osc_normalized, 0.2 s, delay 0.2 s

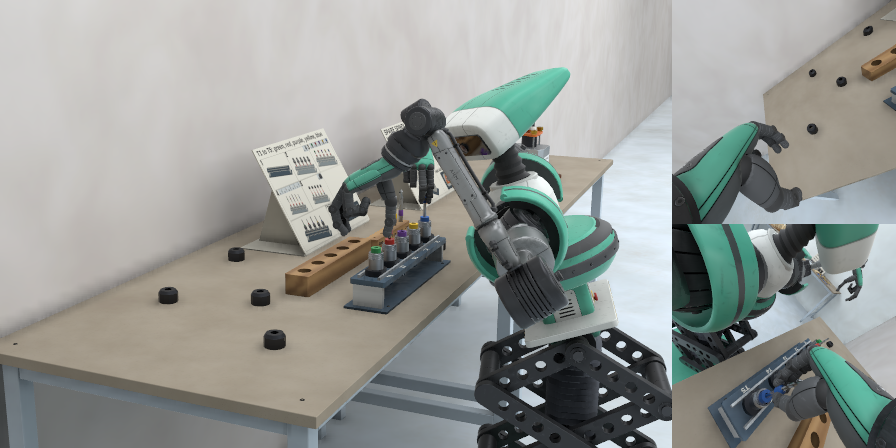R 330 -231 974, -1 4 -100, -19 98 5, 5, tips 16 35 124, 24 55 126, 6 55 126, -10 43 56, -22 42 51. L 362 426 1059, 0 -1 -100, -100 9 0, 60, tips 15 -9 124, 24 -84 125, 7 -84 125, -10 -41 66, -22 -39 60. Base. Camera 87 2038 1473, 19 -95 -24, -98 -20 0

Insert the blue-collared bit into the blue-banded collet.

[0.000, 0.001, -0.028, 0.000, 0.000, 0.000, 1.00, 0.000, 0.000, 0.000, 0.000, 0.000, 0.000, 0.000, 0.000, 0.000, 0.000, 0.000, 0.000, 0.000, 0.000, 0.000, 0.000, 0.000, 0.000, 0.000, 0.000, 0.000, -0.25, 0.000, 0.000, 0.000, 0.000, 0.000, 0.000, 0.000, 0.000, 0.000, 0.000, 0.000, 0.000, 0.000, 0.000, 0.000, 0.000, 0.000, 0.000]
